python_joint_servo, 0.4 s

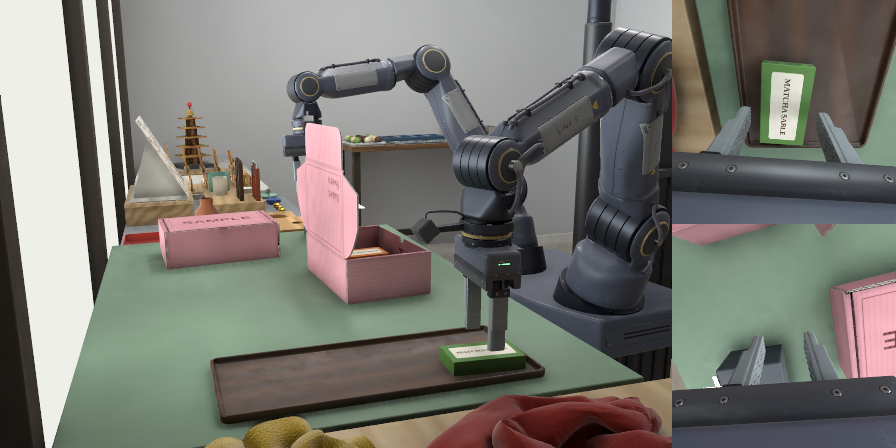R joints 8 22 7 75 -18 83 -80, 497 -302 150, 0 9 -100, 98 -18 -2, 40. L joints 12 26 -7 81 -17 68 -22, 488 395 53, 0 0 -100, -18 -98 0, 68. Torso joints 351. Base. Camera 952 1089 377, -34 -92 -21, -94 35 -2
right.servo_j([0.142, 0.384, 0.117, 1.306, -0.307, 1.453, -1.390])
right.gripper.move(0.040)
left.servo_j([0.212, 0.451, -0.116, 1.421, -0.305, 1.178, -0.392])
left.gripper.move(0.068)
torso.move(0.351)
base.move(0.000, 0.000, 0.000)

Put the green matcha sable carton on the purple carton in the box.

left.servo_j([0.229, 0.485, -0.121, 1.455, -0.307, 1.106, -0.390])
left.gripper.move(0.065)
